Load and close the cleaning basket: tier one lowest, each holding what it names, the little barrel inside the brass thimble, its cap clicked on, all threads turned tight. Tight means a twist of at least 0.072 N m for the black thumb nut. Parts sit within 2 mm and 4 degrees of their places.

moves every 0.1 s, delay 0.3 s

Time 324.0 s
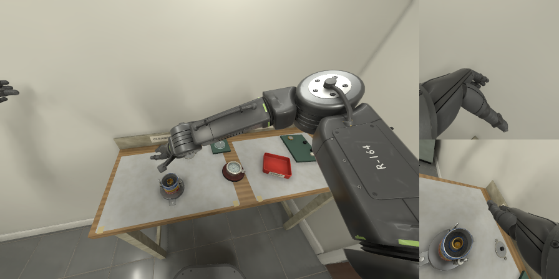C544 R467602327499600499427500568025t551585562i521619583m503627588r483616587l465597577e556532310 L373536337555522581583497444080t513510603i518411604m503410605r489410602l476412586e374564224

Rt476462505i498441507m502430465r506426471l514435486
Rt475466497i500464499r505451457l513448468
Rt482478497r502483465l509477469
Rt492490497m500498494
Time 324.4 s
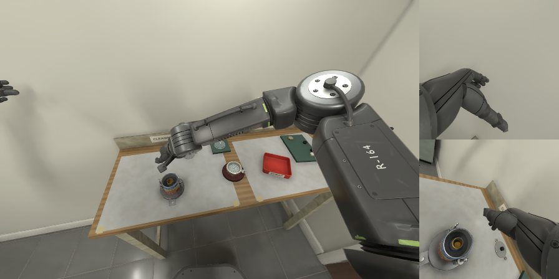C544 R467602327499600499427500568000t541567573i513567608m503556596r488565599l471571587e556532310 L373536337555522581583497444080t513510603i518411604m503410605r489410602l476412586e374564224

Rt497497497m500500495r500499495l501499495
R501500497501500501500t499498498i500498499l500500496
R502501492502500503500t498498498i500497499
R502502486504500507500i501497499
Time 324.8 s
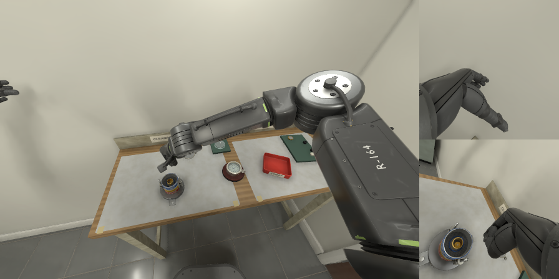C544 R467602327499600499427500568000t520539570i514544606m505536566r491533557l481532554e556532310 L373536337555522581583497444080t513510603i518411604m503410605r489410602l476412586e374564224

R502503481506500511500i500497499
R502504477508500514500i500499500
R502505477508500514500i500499500
R502507479507500513500e512527503
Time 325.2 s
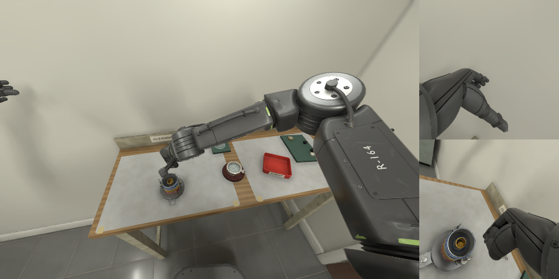C544 R467602324495600502427495568000t518537568i514541605m505537563r491533556l481532551e558533311 L373536337555522581583497444080t513510603i518411604m503410605r489410602l476412586e374564224

R501510485505500510500
R501513490503500506500
R501514494502500503500
R501512497
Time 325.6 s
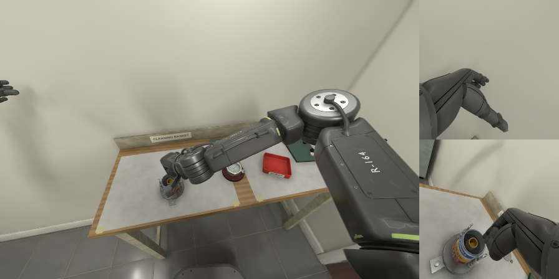C544 R467604318480597511429478567000t518537568i514540605m505537563r491533556l481532550e563541312 L373536337555522581583497444080t513510603i518411604m503410605r489410602l476412586e374564224

hold
hold
R501500499
hold
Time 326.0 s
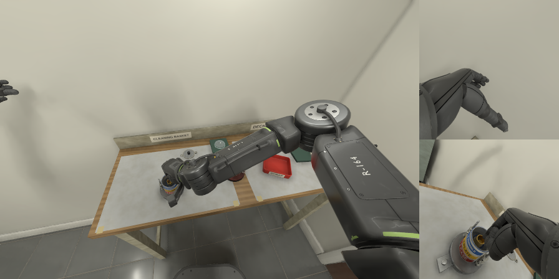C544 R467608316476596513430474567000t518537568i514540604m505537563r491533556l481532550e564547312 L373536337555522581583497444080t513510603i518411604m503410605r489410602l476412586e374564224

hold
R501500499
R501502499
R501504499
R501506499
R501506499
R501506499
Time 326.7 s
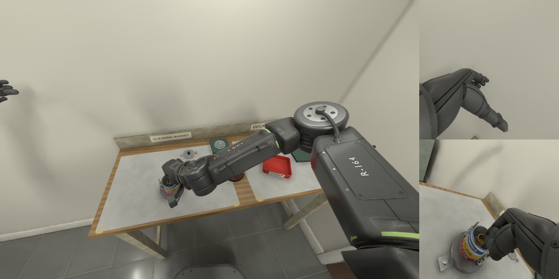C544 R467609316476596513430474567000t518537568i514540604m505537563r491533556l481532550e564548312 L373536337555522581583497444080t513510603i518411604m503410605r489410602l476412586e374564224

R501506499
R501506499
R501505499
hold
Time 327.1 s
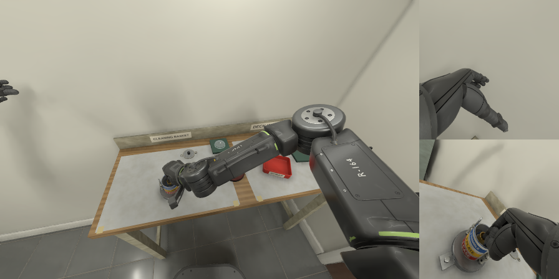C544 R467611316476596513430474567000t518537568i514540604m505537563r491533556l481532550e564550313 L373536337555522581583497444080t513510603i518411604m503410605r489410602l476412586e374564224

R501499499i500501500
hold
hold
hold
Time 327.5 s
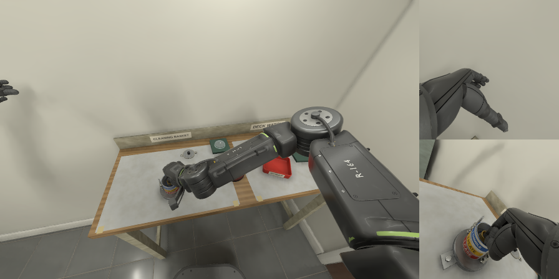C544 R467612316476596513430473566000t518537568i514540605m505537563r491533556l481532550e563551313 L373536337555522581583497444080t513510603i518411604m503410605r489410602l476412586e374564224

hold
hold
Ri500502501
Ri500501501
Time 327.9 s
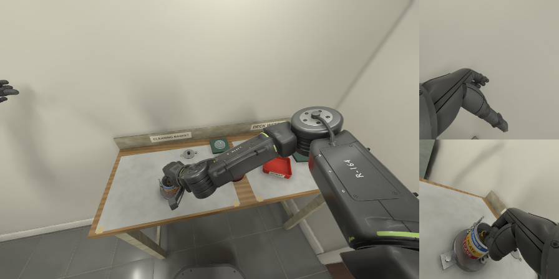C544 R467612316476596513430474566000t518537567i515538604m505537563r491533556l481532550e564551312 L373536337555522581583497444080t513510603i518411604m503410605r489410602l476412586e374564224

R501500500
R501501499i500501500
hold
R500501499i499501500
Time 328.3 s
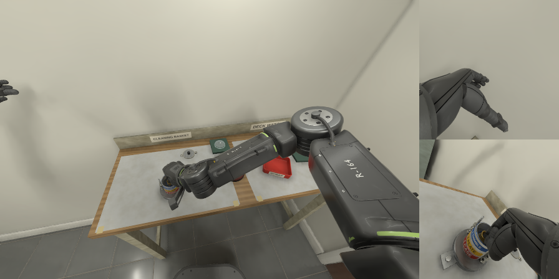C544 R467612316476596513430474566000t518537567i515539604m505537563r491533556l481532550e563551313 L373536337555522581583497444080t513510603i518411604m503410605r489410602l476412586e374564224

Ri499502501
R499501499i499503501
Ri499502501
Ri500499500
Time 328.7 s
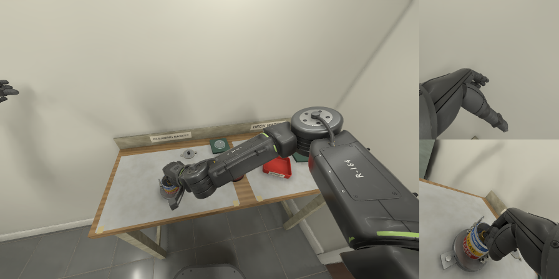C544 R467612316476596513430473566000t518537567i515540604m505537563r491533556l481532550e563551313 L373536337555522581583497444080t513510603i518411604m503410605r489410602l476412586e374564224

R500500498
Ri500499499
R500499498i500498499
R501497499i500498499
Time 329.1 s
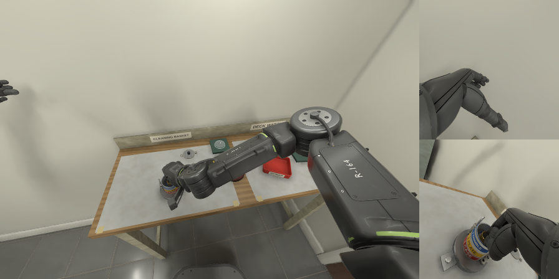C544 R466612316476596513430474566000t518537567i514541605m505537563r491533556l481532550e563551313 L373536337555522581583497444080t513510603i518411604m503410605r489410602l476412586e374564224

R501495499i499502501
R501490499i500499500
R501483499i500500501
R501476503499500498500
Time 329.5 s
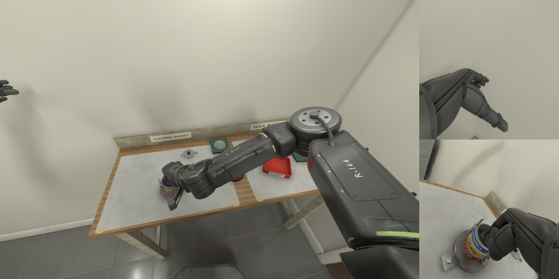C544 R466612316476596513430474567000t518537567i515540604m505537563r491533556l481532550e563551313 L373536337555522581583497444080t513510603i518411604m503410605r489410602l476412586e374564224

R501474510496500493500e493461497
R501477518493500487500e486452495
R501484524491500484500
R501491525491500484500
